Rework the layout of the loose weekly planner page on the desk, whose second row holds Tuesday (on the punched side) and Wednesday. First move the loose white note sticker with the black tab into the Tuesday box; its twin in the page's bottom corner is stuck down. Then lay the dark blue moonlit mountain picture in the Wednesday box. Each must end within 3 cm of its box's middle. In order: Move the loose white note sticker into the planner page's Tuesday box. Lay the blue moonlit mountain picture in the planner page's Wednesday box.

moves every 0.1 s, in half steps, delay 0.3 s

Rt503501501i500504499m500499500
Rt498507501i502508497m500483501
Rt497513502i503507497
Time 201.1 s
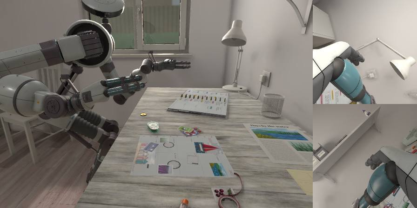C519 R477532404585491551547472417119t521486652i530630654m506630655e313526431 L541530555566483427425477438119t521513652i530370654m506370654e421610633

Rt497517502i504507497m498486502
R500500500t500517501i502507497m499483499 L500500500
Rt501515500i501508496m500483499
Rt502511499i501507496m502483497
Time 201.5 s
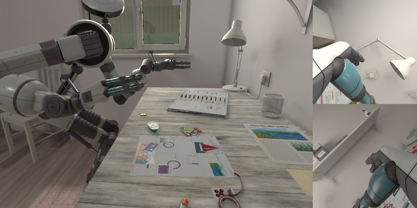C519 R477532404585491551547472417106t519499654i533637651m505614656e313526431 L541530555566483427425478438119t521513652i530370654m506370654e421610633

Ri501507496m502484496
Ri501507496m501484495
Ri501507496m500485494
Rt500501500i501507496m500485494
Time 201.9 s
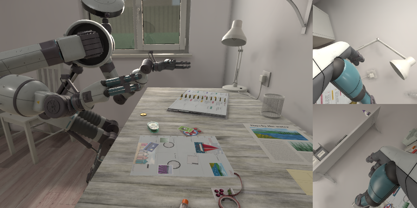C519 R477532404585491551547472417081t521515654i534643648m506591653e313526431 L541530555566483427425478438119t521513652i530370654m506370654e421610633

Rm500486493
Ri500507496m501486492
Ri500506496m501487492
Ri500506496m500488491 Lt514510497i501490496m500487497
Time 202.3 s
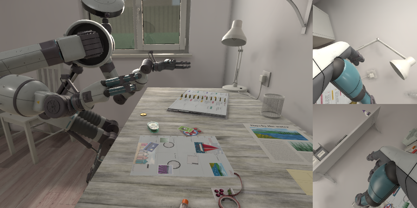C519 R477532404585491551547472417074t522516653i535651643m506571645e313526431 L541530555566483427425478438119t521513652i530370654m506370654e421610633

Ri501506495m500489490 Lt513521491i503493497m500483495
Ri501506495m500489490 Lt513522489i504493497m501483495
Ri501506495m500490489 Lt512516490i503493496m501483493
Rm500491489 Li502492496m500483493
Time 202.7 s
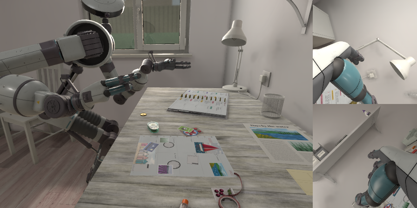C519 R477532404585491551547472417069t522517654i535658639m507554633e313526431 L541530555566483427425478438119t532524648i531364651m506359652e421610633

Ri500506495m500492488 Lt507503498i501490495m500484492
Ri500506495m500493488 Lt505501499i501489494m500486492
Ri500506495m500493488 Lt507501498i501492494m500489493
Rt500499500i501506495m500495489 Lt510502496i501494495m500492495
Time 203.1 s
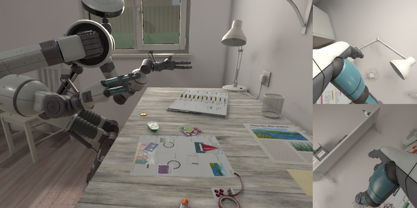C519 R477532404585491551547472417064t522517654i536661636m507542618e313526431 L541530555566483427425478438119t544539639i535354646m506337643e421610633

Ri501506495m500498492 Lt509501498i501491494m500494497
Ri501505495m500500494 Li501487491m500495498
Ri501505494m500501495 Lt507501498i501490492m500496498
Ri501505494m500502495 Lt513502494i500494495m500495497
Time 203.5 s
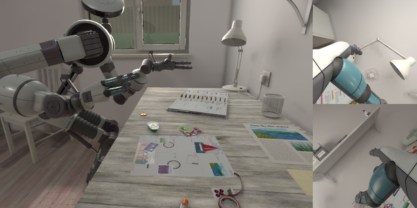C519 R477532404585491551547472417065t522516654i537668630m507535603e313526431 L541530555566483427425478438119t555539637i536343639m506324635e421610633

Ri501506493m500502496 Lt514503493i500494494m500495496
Rm500502496 Lt513502494m500495496
R501502498499500502500i500503497m500502496 L501500498502500501500t510500495i501494494m500495496
R506504496500502504500m500502496 L501502494506502501500t512500494m500496497
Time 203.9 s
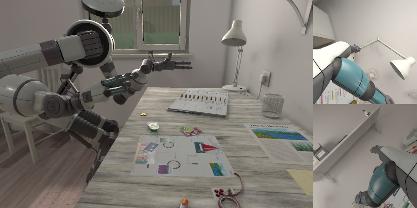C519 R477532403585491551547472417069t522516654i538675623m507537597e313526431 L541530555566483427425478438119t569539634i536333631m506317632e421610633

R510508493500502509500m500502496 L502504490513506501500t509502494i501495494m500497497
R515510491498504514500m500503496 L503508484522510501500t508500495i501495494
R519516487498506519500m500503496 L505510478528514501500t512499493i501495494e545460566
R524518485498508523500i500500499m500503496 L505512474532516501500t511499493e555450573
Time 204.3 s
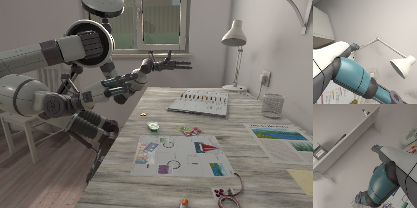C519 R478533403586493551547473416072t522516654i538678619m507540592e313526430 L542530553565486425424480438119t584537628i537328626m506312627e423609635

R525518483498508525500m500503496 L504512471536520503500t509499495i500495494e559442574
R525518483498508525500i500500499m500503496 L504514467536522503500t510498493i500495494e560438566
R526518481499508526500m500503496 L502514466536522503500t510499492i500495494e563436561
R525520483499508526500i500500501m500503497 L501516463534522502500t510500490i501495494e563436554
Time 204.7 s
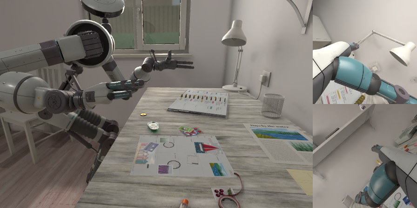C519 R482537400588507547547479415074t522516654i538677619m507544586e315525428 L542533548556503417418492444119t597534621i538325623m506311626e433600648

R523518482498508525500m500504497 L502514461534524502500t508499493i500498497e562434547
R523518484498508525500 L501516459532526501500t508498494e563432541
R524518485497508527500 L499516458532528501500t508498494i500498498e563432535
R524520485499508528500 L498518455532528501500t510498490e563434526
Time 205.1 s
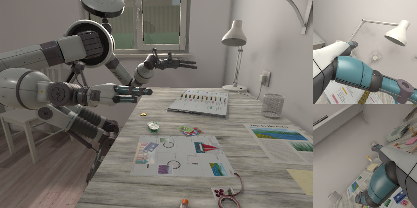C519 R487541396587523543546487412077t522516654i538678619m507548581e317528425 L542537540543524413410503456119t610532611i538321618m506311626e445588658

R524516485499506526500i500500499 L499516453530528500500t510501487e563436517
R522516486499506526500 L496516450529528500500t509503485i500502502
R522516486498506525500 L494518449529530500500t509502484i500503503
R521518487498506525500 L493518447529532500500t508502484i500503503
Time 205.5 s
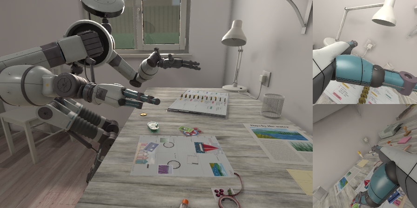C519 R492546393584539539544494410077t522516654i538677620m507550580e322530419 L541541531527543414404510475119t624521604i538319616m506311626e457576663

R523516488499506526500 L492518444527532499500t508498485i500501501
R523516488499506528500i500500501 L489520440525532498500t508496488e561442486
R523516488499504528500 L487520440524532495500t506496491e561444481
R521516487499504528500 L486520437524532495500t505497490e560448474
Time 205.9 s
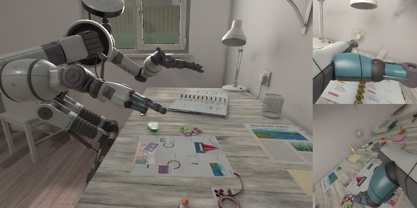C519 R496550390577554535541501409077t522516654i538677619m507550580e329526410 L539545520510559420401514497119t635521585i538323619m506311626e469565662

R521516487499504526500 L484522434522534495500t506498485e558454464
R521516487498506525500i500500499 L484522434523534493500t505496487e555454461
R520516489498504525500 L480524432521534492500t505496488e554458456
R519516491499504528500i500500499 L479524429519534491500t504495486e553460449
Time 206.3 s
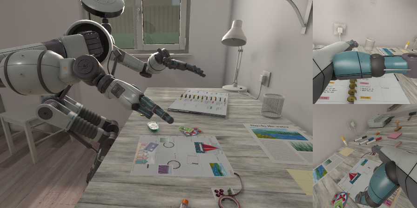C519 R500554388566567533538508408077t522516654i538678620m507550580e338518400 L536550508496572431404516522119t644513572i538323619m506311626e481555657

R519516491499504528500e559470456 L478526427518534488500t504495487e551464444
R519516491499504528500e561496461 L476524426517534486500t504495486e547466440
R519516491498504525500e560504463 L472526424517532486500t503494488e545468434
R519514491498504525500 L469526423517532486500t502495488e544468432
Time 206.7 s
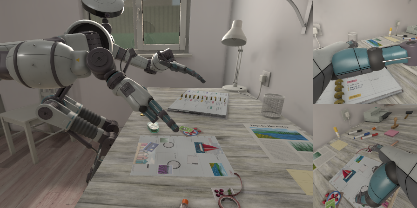C519 R503558385553579530533513407077t522516654i538677619m507550580e349510390 L531556494486582444413517546119t650507554i538323619m506311626e492546647

R519516491499504528500e566486464 L467526422516532483500e542472427
R518516493499502528500e567502468 L467526422514532482500e538474425
R518516493499502528500e566506470 L465526421513532480500t500500499e532474422
R517514492497502527500 L463526420514530478500e530476419
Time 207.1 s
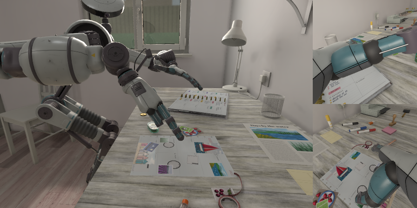C519 R506562384539588528528518406077t522516654i538677619m507550580e361509383 L525562479484589458428519567119t654499540i538323619m506311626e501540633

R517514492497502527500 L462526419513530475500e527476416
R516516494498502525500e568488475 L461528421513528475500e523480414
R515516496499502526500e568506480 L461528421511526474500e519480412
R515516496498502525500e567508482 L457528420510526474500e515482412
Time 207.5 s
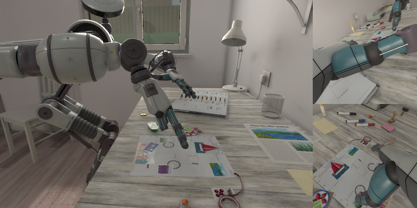C519 R509565382523594526523521405077t522516654i538677619m507550580e375509377 L518567464491595470447521583119t654499539i538323619m506311626e507535617

R513514495498502525500 L458526422510524474500
R511512496497502523500 L464522434509520475500
R508510497498502519500 L470516449507514479500e499504438
R507506499499500513500 L478512466504510486500e492524459
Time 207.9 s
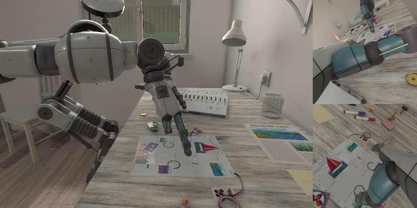C519 R511568381506597525517523404077t522516654i538677619m507550580e388509374 L510573448504598479467521592119t654499539i538323619m506311626e510531599

R504504500499500506500 L488506482501506492500e490532478
L497502492e492524492
R500500500 Le496514498
hold
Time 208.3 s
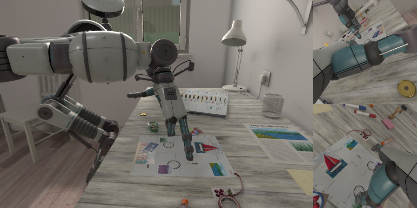C519 R512570380497597524514524404077t522516654i538677619m507550580e395507372 L506576440513598482477520595119t654499539i538323619m506311626e509533589

hold
hold
R500502500499498502500t499501500i500499501 Lt500500499
R501506498
R503516497498496499500
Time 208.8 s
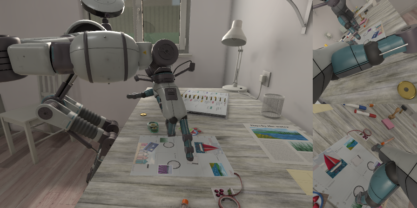C519 R512570380497597524514524404077t522516654i538677619m507550580e395507372 L506576440513597482477521595119t654499539i538323619m506311626e509535589

R503526497i500499501
R501532498
R501534498
R500532500500498500500i500499501
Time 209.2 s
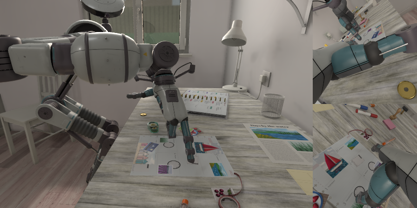C519 R512573380496597523517523404076t521517654i538676620m507550580e395507372 L506576440513597482477521595119t654499538i538323619m506311626e509535589

R500528500
R500520500
Ri500499501
R498506499i500499501
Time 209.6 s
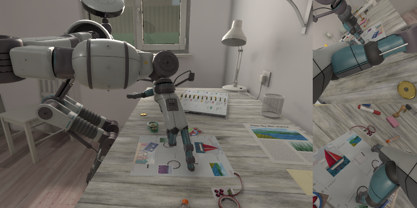C519 R512579380496597523517523404075t521517654i538675621m507550580e396507372 L506576440513597482477521595119t654499538i538323619m506311626e509535589

hold
hold
R500508500
R498510499500500500500
R496510494500498500500i499499501
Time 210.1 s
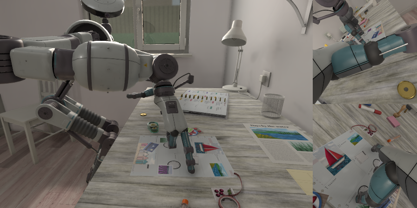C519 R512580379497598522518522404075t521517654i538675620m507550580e395507372 L506576440513597482477521595119t654499538i538323619m506311626e509535589

R492510488501494503500e493492501
R487510475499488502500e477494503
R480510462499482502500i500499501e460516506
R472510450502476501500e448532514
R465512445502470501500t499502500i501499501
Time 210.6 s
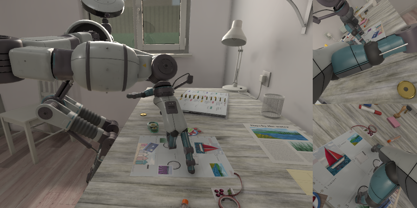C519 R512580378496598521520522405076t521516654i537675621m507550580e394506372 L506576440513597482477521595119t654499538i538323619m506311626e509535589

R464510444502466501500
R463510446501464503500
R464510453502462501500t499502500i499499501
R462510461502462501500i498500501
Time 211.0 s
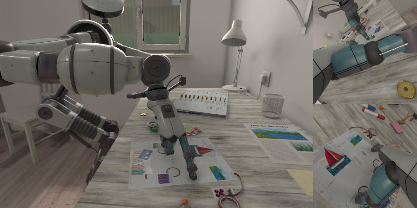C519 R507580369492598520537521410077t522515654i538674621m507550580e383511375 L506576440513597482477521595119t654499538i538323619m506311626e509535589

R463510470502462501500
R466510478501462503500t499502500e461494513
R466510487501462503500e461492513
R467512496499462502500t499502500i500500501e466492513
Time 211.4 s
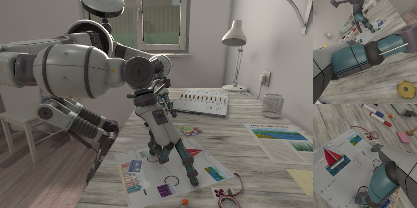C519 R500580361487598517560521423077t523515654i538675621m507550580e374512378 L506576440513597482477521595119t654499538i538323619m506311626e509535589

R467512505500460500500i501500500
R471512511502458501500t500502500i501501499
R474512515502458501500
R477512518500458500500t499502500
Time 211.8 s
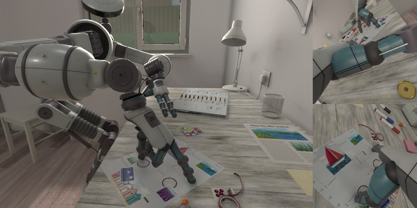C519 R494580359483598513578521441075t524518653i536676620m507550580e367510380 L506576440513597482477521595119t654499538i538323619m506311626e509535589

R478512521500458500500t499501500
R480512520500458500500t499501500
R486512518500460500500
R488512517500460500500t499501500e489500504
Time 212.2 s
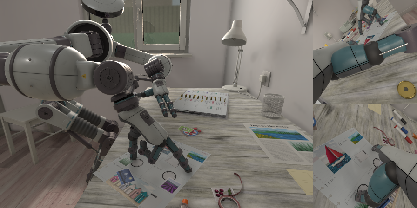C519 R489580362479597508591522465073t524521653i537678619m507550580e363511382 L506576440513597482477521595119t654499538i538323619m506311626e509535589

R492512514500458500500
R494512508501458498500
R499512502501458498500
R504512495500458500500t499501500
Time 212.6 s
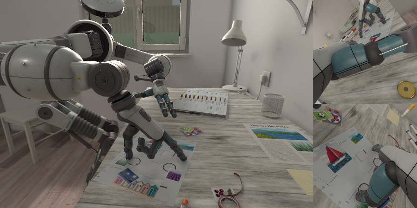C519 R487580365477597502597523492072t523522653i537679618m507550580e362510383 L506576440513597482477521595119t654499538i538323619m506311626e509534589

R509512489500458500500
R510512487502458501500t499501500
R511512485502462501500
R512512483500466500500
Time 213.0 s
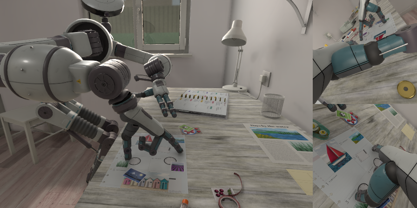C519 R488580365478597495596522519073t524521653i536678618m507550580e365512381 L506576440513597482477521595119t654499538i538323619m506311626e509534589

R509512484500472500500t498501500
R506512487500478500500t498501500e517496492
R503512493e513496495
R502512495500494500500
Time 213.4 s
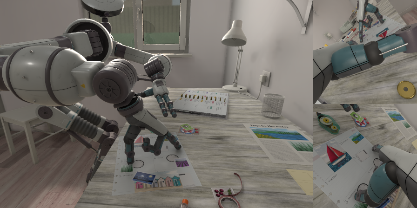C519 R490580362480597490588522542073t526521653i536678618m507550580e371514379 L506576440513597482477521595119t654499538i538323619m506311626e509534589

R502512496500496500500
hold
Ri501499501
R499512497i502499501
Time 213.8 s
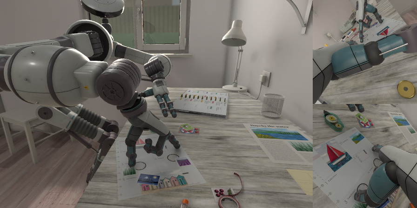C519 R491580361481598489585522548074t526520653i537678619m507550580e373513379 L506576440513597482477521595119t654499538i538323619m506311626e509535589

Ri502499502
R499510497
R499504497i501500500
R501496498i501501499
R502486501501500498500i501501499 L502502496
R508476508502500495500t499500500i500501499 L503504493
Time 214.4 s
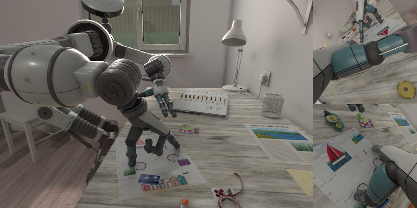C519 R491580361481598489585522548073t526521653i537678619m507550580e372513379 L506576440513597482477521595119t654499538i538323619m506311626e509535589

R515468515506502487500 L505506485
R525472522509504480500i500501499 L506510476
R532480527512506473500 L510514467
R537486530514508469500e480540515 L512518464
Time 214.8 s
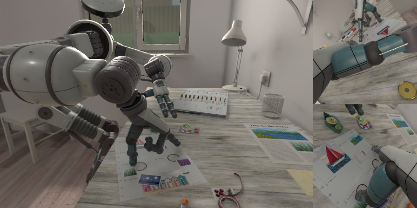C519 R492577362483598491585519549073t524521653i538679618m507550580e371515379 L506576439513597482477521595119t654499538i538323619m506311626e509535587

R540488533515508467500e477544518 L513518460
R539488535515508467500 L513516462
R537490534515508465500 L514516463
R535490533515508465500 L514516463e494500464
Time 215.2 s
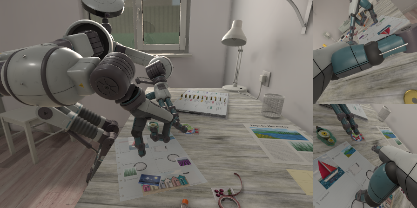C519 R499572368501600499589499545073t524521653i538679618m507550580e368522382 L508579432513598482477520595119t654499538i538323619m506311626e508536581

R536492533515508465500 L513516460
R536492533515508465500 L513516460e488512462
R534492533515508467500 L513518462e480536462
R531494529513506471500 L511516465e478540466
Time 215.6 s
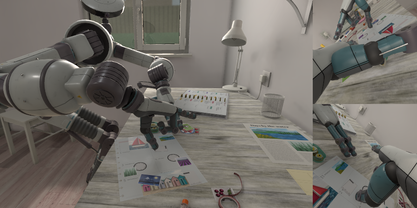C519 R508570375524597509589474539073t524521653i538679618m507550580e364534387 L511583425513598482477520595119t654499538i538323619m506311626e507537573

R526496525511506474500 L509512471e484526471
R518498519508504482500 L506508481
R509498510505502489500 L505504489
R505498504
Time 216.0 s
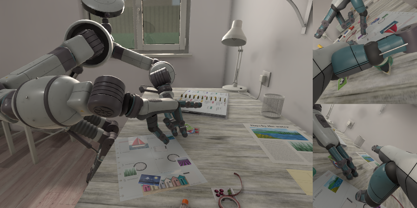C519 R516568382545588516582453531073t524521653i538679618m507550580e363548393 L513586417513598482477520595119t654499538i538323619m506311626e503542566

R500500500501500498500
R500502500
hold
hold
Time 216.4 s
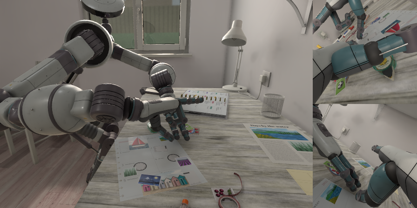C519 R518567384551584518579446528073t524521653i538679618m507550580e363552395 L514587415513597482477521595119t654499538i538323619m506311626e503543565

L498500495501500498500
R498502499 L498500490503500497500
R497508497499498502500 L498504486504500495500
R497512497e500490496 L499508488504498495500
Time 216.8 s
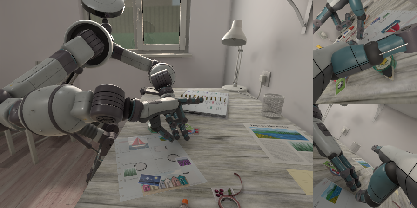C519 R518567384551584518579446528073t524521653i538679618m507550580e363552395 L514587415513597482477521595119t654499538i538323619m506311626e502543564

R499516497499498502500e501496498 L499512493
R500518500 L499514497
R500516500 L499516502
R500514500 L498516504
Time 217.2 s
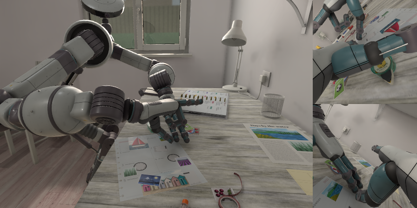C519 R517569384550585518579447529073t524521653i538679618m507550580e363551395 L514588413516598485477519595119t654499538i538323619m506311626e502542561

L500512504
R500506500 L500510504
Li501501501m501501501
hold
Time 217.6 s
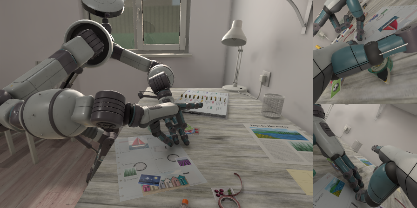C519 R517572384550585518579447529072t524522653i538679618m507550580e363553395 L514590413516597484477520595119t654499538i537321617m506309624e501544562

Rt501500500 Lm501501501
Li501501501m501501501
Lm501501501
Li500501501
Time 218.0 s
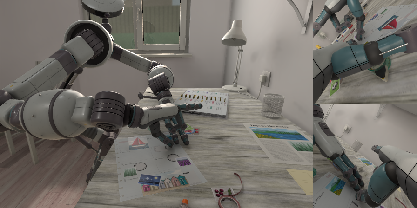C519 R517572384550585518580447529071t524523653i538679618m507550580e363553395 L514591413516597483477520595119t654499538i538319615m506308622e501544562

R499504502t500501500 Lm501501501
R495504502 Li500501501
R489504500 Lm501501501
R484502497t501499500
R479502493t500497500
R476500489
R474502489 Lm500501501
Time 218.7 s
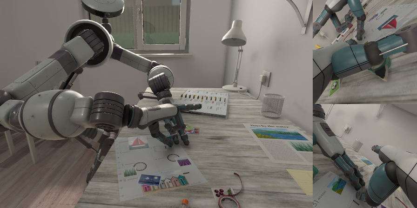C519 R516573384550585518580447529068t524526652i538679618m507550580e362553397 L514591413516597483477520595119t654499538i537319614m506308621e501544562

R474502489t500497500
R476502489e483496508 Li501501501
R476502489t500498500e483496508
R476502489
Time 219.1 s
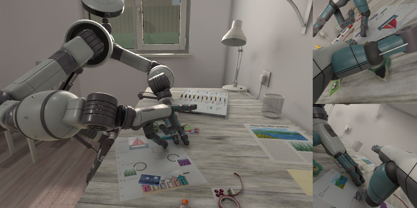C519 R511572382550585518579447529069t524525652i538679618m507550580e359555399 L514591413516597484477520595119t654499538i537319614m506308621e501544562

R480502491t500499500
R488502492t501500500 Lm501501501
R495502498
R498502499t500501500
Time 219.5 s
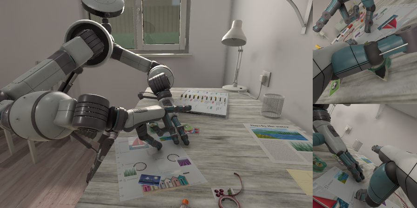C519 R506573380550585518579447529069t524525652i538679618m507550580e356555401 L514591413516597484477520595119t654499538i538319614m506307621e501544562

Rt500501500 Li500501501
hold
hold
R503500499
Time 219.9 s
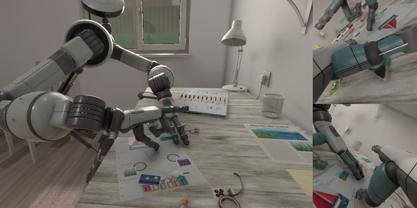C519 R505573379550585518579447529068t525526652i538679618m507550580e355555401 L514591413516597484477520595119t654499538i538319613m506307621e501544562

R503500497 Lm500501501
R503502497t500499500
R501502498
R493502497
R486502496
R479502493
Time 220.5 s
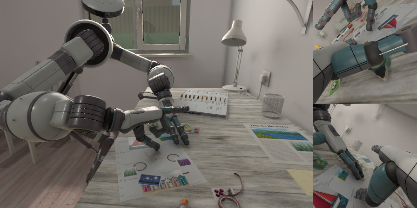C519 R505573379550585518579447529068t525527652i538679618m507550580e356555401 L514591413516597484477520595119t654499538i538319613m506307620e501544562

R475502491
R474502490
R474502490
R474502490
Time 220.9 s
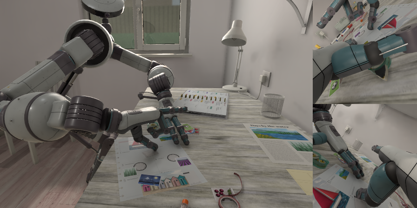C519 R502573378550585518579447529067t525527651i538679618m507550580e353556403 L514591413516597484477520595119t654499538i538319613m506307620e501544562

R474502490
R475502491e483494508
R475502491e484492506
R482502492e489496506 Lm501501501
